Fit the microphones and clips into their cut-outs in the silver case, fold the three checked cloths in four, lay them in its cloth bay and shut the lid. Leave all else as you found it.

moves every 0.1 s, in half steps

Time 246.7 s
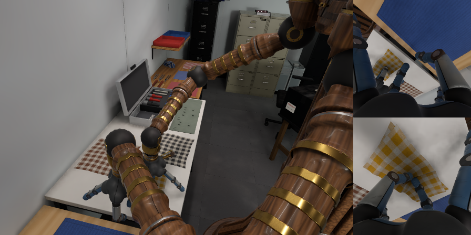C532 R483701420499600500484500401000t500489679i644500659m501509679r356500659e534596506 L469664364500600499479499402030t500525679i646500658m500475679r354500658e527586278

Rt500521487i492500506m499472480r508500506
Ri492500506r508500506
Ri492500506r508500506
Ri492500505r508500505
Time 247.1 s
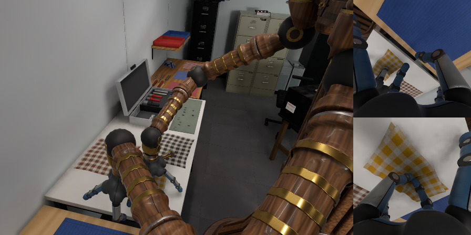C532 R483701420499600500484500401000t500490679i635500666m500510678r366500667e534596506 L469664364500600499479499402030t500525679i646500658m500475679r354500658e527586278

Ri492500505r508500505
Ri492500505r508500505
Ri492500505r508500505
Ri492500504r509500504
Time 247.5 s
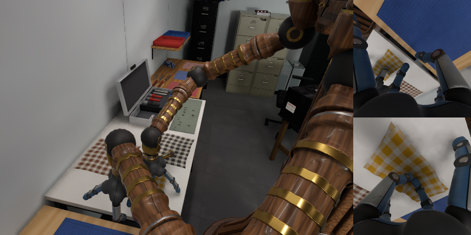C532 R483701420499600500484500401000t500490679i625500672m500510678r376500673e534596506 L469664364500600499479499402030t500525679i646500658m500475679r354500658e527586278

Ri491500504r508500504
Ri493500503r506500503
hold
hold
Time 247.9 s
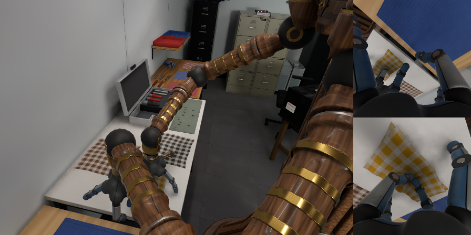C532 R483701420499600500484500401000t500490679i616500676m500510678r384500677e534596506 L469664364500600499479499402030t500525679i646500658m500475679r354500658e527586278

hold
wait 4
R503496503
R504490502
R503480500
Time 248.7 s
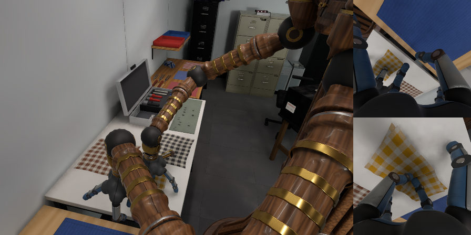C532 R484699420500600500484500401000t500490679i616500676m500509678r384500677e534596506 L469665364500600499479499402030t500525679i646500658m500475679r354500658e527586278

R501464501
R503450503
R504444502
R503444500e486474508
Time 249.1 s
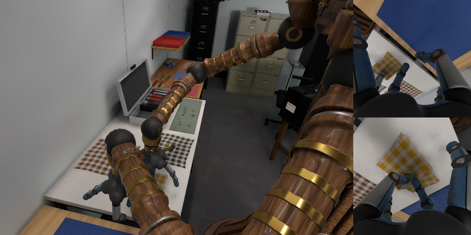C532 R484689420499600500484499401000t500490679i616500676m500509678r384500677e533593509 L469664364500600499479499402030t500525679i646500658m500475679r354500658e527586278

R501444501
R501442501
R501442501
R501442501
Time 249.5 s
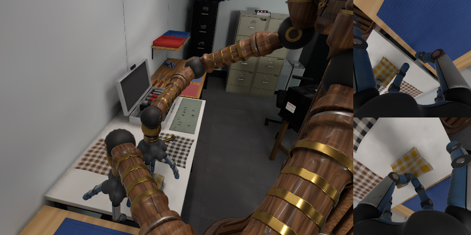C532 R484676420499600500484500401000t500490679i616500676m500509678r384500677e531588512 L469664364500600499479499402030t500525679i646500658m500475679r354500658e527586278

R503444500e486472505
R501450501
R504460502
R503470503
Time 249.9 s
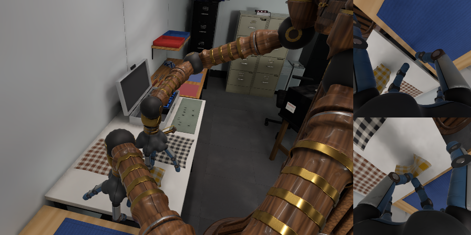C532 R484666420499600500484500401000t500490679i616500676m500509678r384500677e529583514 L469664364500600499479499402030t500525679i646500658m500475679r354500658e527586278

R501480501
R503490500
hold
hold
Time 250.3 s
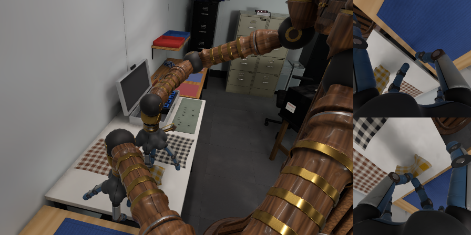C532 R483664420499600500484500401000t500490679i616500676m500509678r384500677e528582514 L469664364500600499479499402030t500525679i646500658m500475679r354500658e527586278

hold
hold
hold
hold
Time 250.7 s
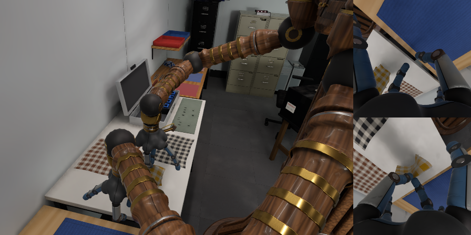C532 R484664420500600500484500401000t500490679i616500676m500509678r384500677e528582514 L469664364500600499479499402030t500525679i646500658m500475679r354500658e527586278

hold
hold
hold
hold
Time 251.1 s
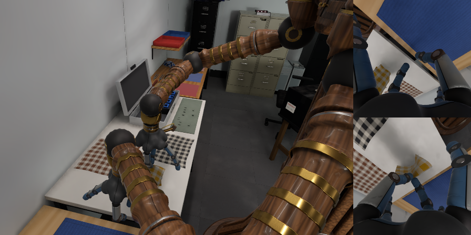C532 R484664420500600500484500401000t500490679i616500676m500509678r384500677e528582514 L469664364500600499479499402030t500525679i646500658m500475679r354500658e527586278

hold
hold
hold
hold
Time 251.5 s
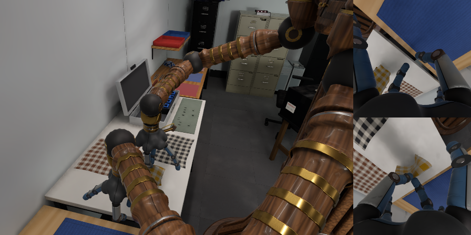C532 R484664420500600500484500401000t500490679i616500676m500509678r384500677e528582514 L469664364500600499479499402030t500525679i646500658m500475679r354500658e527586278

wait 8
R501498504
R501496513500504500500
R502492526500508500500
R503488541500514500500
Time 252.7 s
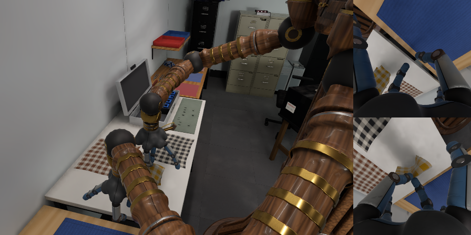C532 R483664423500600500481500402000t500490679i616500676m500509678r384500677e529582516 L469665364500600500479499402030t500525679i646500658m500475679r354500658e527586278

R501486557500522500500
R500482574499528499500e528494551
R500478585499530499500
R500478591500532500500
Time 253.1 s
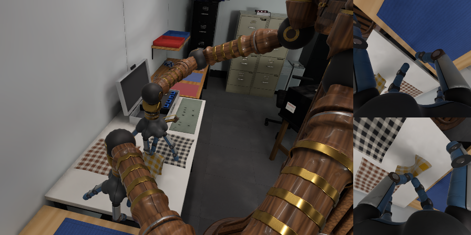C532 R483660438500600499462499408000t500490679i616500677m501509678r384500677e537581528 L469664364500600500479500402030t500525679i646500658m500475679r354500658e527586278

R501478589501532499500
R500478588501532499500
R498478589501532499500e539492548
R498480589501534499500e541490547
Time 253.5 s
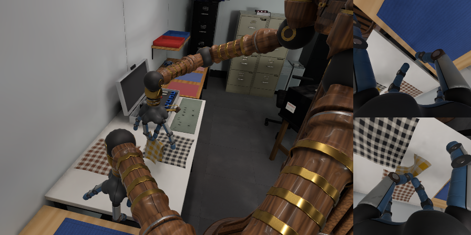C532 R483655458500600500440500420000t500490679i616500676m501509678r384500677e547581540 L469664364500600500479499402030t500525679i646500658m500475679r354500658e527586278

R500480591500534500500e542492543
R500482591500532500500e542494540
R500486591501532499500e541496535
R500490591501532499500e540498531
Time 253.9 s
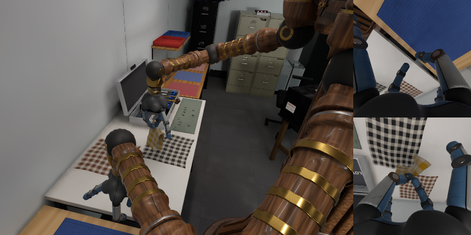C532 R482652478500600499422500438000t500490679i616500677m501509678r384500677e558580550 L469664365500600499479499402030t500525679i646500658m500475679r354500658e527586278

R500492591503532500500m499472480e541498530
R500496591501532501500e540496528
R500498591500532500500
R500498591501532499500
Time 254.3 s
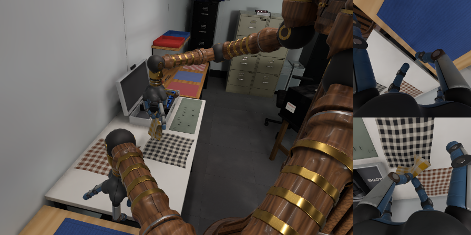C532 R481651498500600499409500459000t500490679i616500677m501509678r384500677e568579557 L469664365500600499479499402030t500525679i646500658m500475679r354500658e527586278

R500498591501534499500
R501498589501534501500
R501498589501532501500e529496517
R500498591500532500500e522492515
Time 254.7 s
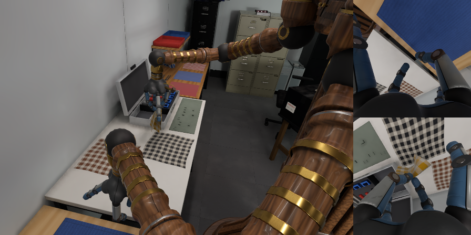C532 R481651518500600500401500484000t500490679i616500676m501509678r384500677e577580561 L469664365500600499479499402030t500525679i646500658m500475679r354500658e527586278

R500498591501532499500e518494511
R500498591503532500500e518496508
R498498589501532501500e515496508
R500502588501530501500e512496508
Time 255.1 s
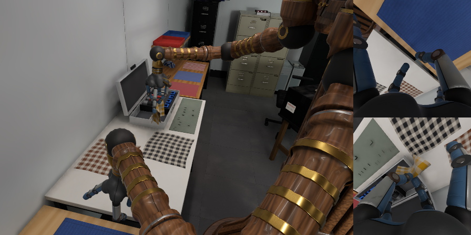C532 R480651539501600499400501509000t500490679i616500677m501509678r384500677e582579564 L469664365500600499479499402030t500525679i646500658m500475679r354500658e527586278

R501506586503524500500e508496506
R503518585e506498503
R504530581501504501500e503502500
R506538562e503506497
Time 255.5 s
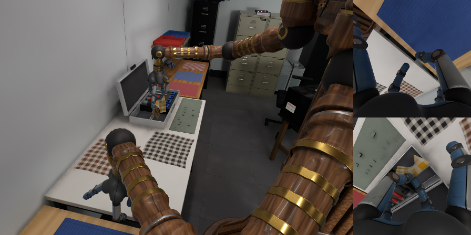C532 R481655558501600500402501521000t500490679i616500677m501509678r384500677e585578565 L469664365500600499479499402030t500525679i646500658m500475679r354500658e527586278

R507540543
R505534526
R505522514
R504510504
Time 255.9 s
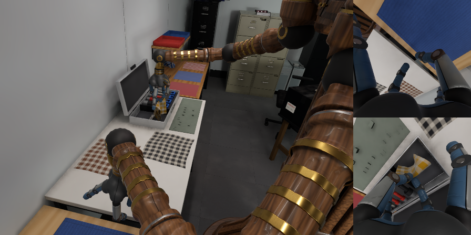C532 R481663565501600500402501521000t500490679i616500677m501509678r384500677e585581564 L469664365500600499479499402030t500525679i646500658m500475679r354500658e527586278

hold
hold
hold
hold
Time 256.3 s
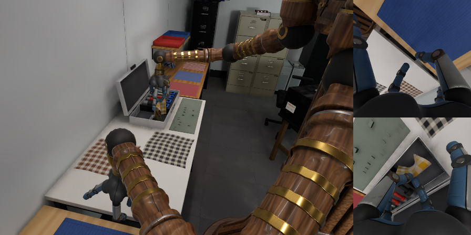C532 R482663565500600500402500521000t500490679i616500677m501509678r384500677e586581564 L469664365500600499479499402030t500525679i646500658m500475679r354500658e527586278

hold
R500496497
hold
hold
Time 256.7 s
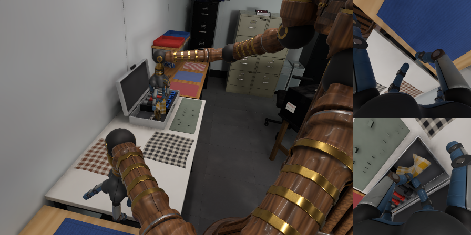C532 R481663565500600500402500521000t500490679i616500677m501509678r384500677e585581564 L469664365500600499479499402030t500525679i646500658m500475679r354500658e527586278

R503498497
hold
hold
hold
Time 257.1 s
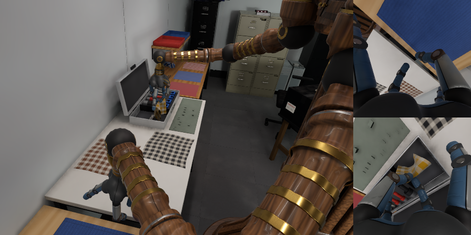C532 R481663565500600500402500521000t500490679i616500677m501509678r384500677e586581564 L469664365500600499479499402030t500525679i646500658m500475679r354500658e527586278

hold
hold
hold
hold
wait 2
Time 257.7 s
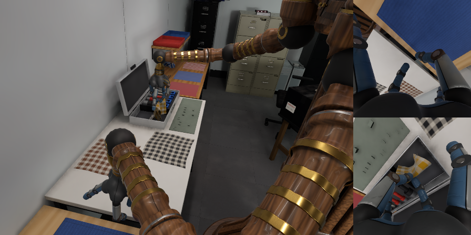C532 R481663565500600500402500521000t500490679i616500677m501509678r384500677e586581564 L469664365500600499479499402030t500525679i646500658m500475679r354500658e527586278

R503502497
R506508497
R509518497
R509524497
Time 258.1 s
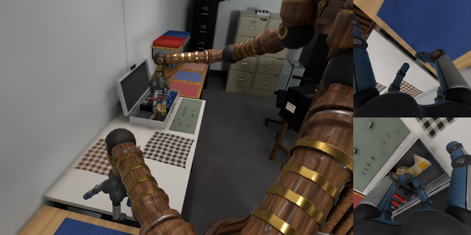C532 R482666565500600500402500521000t500490679i616500677m501509678r384500677e586582563 L469664365500600499479499402030t500525679i646500658m500475679r354500658e527586278

R506532497
R499538499
R484536501e469506485
R474530502e458500484
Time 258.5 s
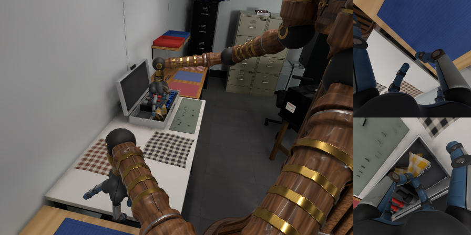C532 R480675565501600500402501521000t500490679i616500677m501509678r384500677e584585561 L469664365500600499479499402030t500525679i646500658m500475679r354500658e527586278

R470528503503500500500
R470528503506500500500
R469526505510500499500
R470526503513500499500
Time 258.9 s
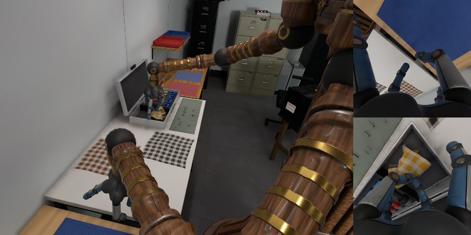C532 R473682567502600505402501520000t500490679i616500677m501509678r384500677e574585557 L469664365500600499479499402030t500525679i646500658m500475679r354500658e527586278

R470528503513500499500
R470528503514500498500
R470528503516500499500
R472526502516500499500
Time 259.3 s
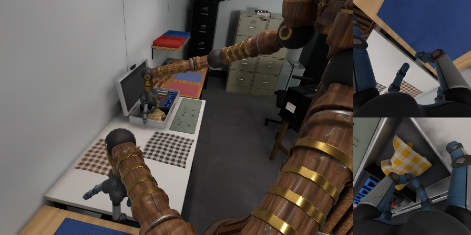C532 R466688568504599515402501521000t500490679i616500677m501509678r384500677e564586550 L469664365500600499479499402030t500525679i646500658m500475679r354500658e527586278

R474524502513500499500
R480518502508498500500
R487512501506498500500
R492508500
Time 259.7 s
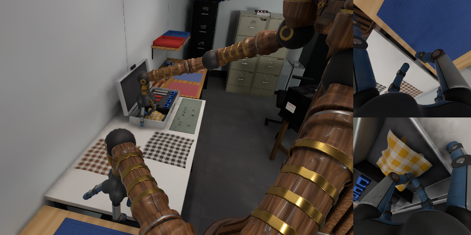C532 R461693569505598520402501520000t500490679i616500677m501509678r384500677e556586545 L469664365500600499479499402030t500525679i646500658m500475679r354500658e527586278

hold
hold
hold
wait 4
Rt500513491i508500497m499480486r492500496
